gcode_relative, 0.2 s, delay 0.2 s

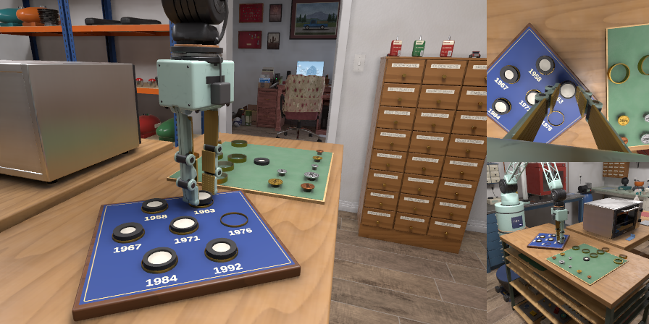R 803 1 913, 1 1 -100, 97 -24 1, 44. Base. Camera 291 -255 1155, 90 29 -31, 32 -95 2

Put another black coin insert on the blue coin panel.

G91 G1 X-0.2 Y0.0 Z-1.8 A0.0 B0.0 C0.0 S38.8
